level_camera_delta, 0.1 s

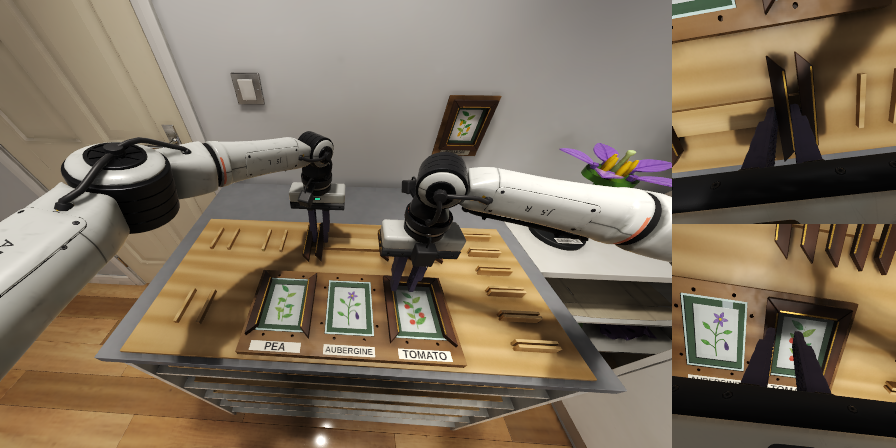R 144 424 265, 0 100 0, 100 0 -6, 25. L -43 460 441, 0 100 0, -100 0 5, 19. Base. Head 3 43. Camera 501, 0 68 73, 100 0 0

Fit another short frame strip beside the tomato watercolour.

R533498540500500500500 L504481494500500500489 B500500500
